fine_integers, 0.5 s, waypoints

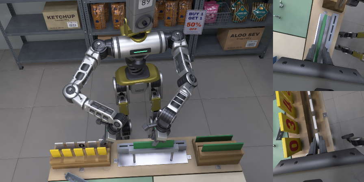R 444 -271 91, -6 -50 -87, -99 12 0, 7. L 567 -14 212, -3 -26 -97, -99 12 0, 24. Base. Camera 1230 -187 1322, -67 9 -74, 16 99 -2
44402,-27089,9075,17971,-20273,4850,705,56656,-1388,21236,19431,-21967,2593,2422,0,0,0

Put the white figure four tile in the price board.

45060,-24308,13654,20568,-18319,5425,17,54084,6377,25451,19139,-21121,3621,2422,-17,1,-1
